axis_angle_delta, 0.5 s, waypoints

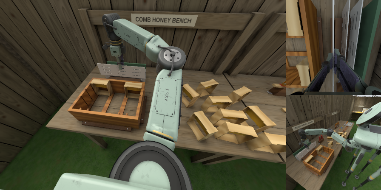R 779 241 158, 0 0 -100, 100 0 0, 2. Base. Head 8 49. Camera 233 11 519, 65 9 -75, 14 -99 0

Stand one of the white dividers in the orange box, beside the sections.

position: -6.6 0.0 8.5; rotation: -0.44 -0.88 0.19 0.1; gripper: 0.0
base: 0.0 0.0 0.0
